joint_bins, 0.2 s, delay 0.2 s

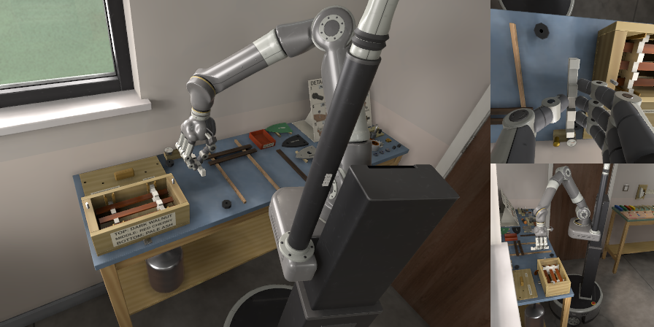R joints -11 29 49 111 -38 56 -57, 362 404 163, -3 8 -100, -39 92 9, 9, tips 0 -18 175, 30 15 178, 0 14 178, -30 15 178. Torso joints 820. Base. Camera -500 416 866, 75 -17 -63, -13 -99 11

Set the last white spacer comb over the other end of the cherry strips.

103 138 123 113 121 133 145 0 128 128 128 128 128 128 128 128 128 128 128 128 128 128 128 128
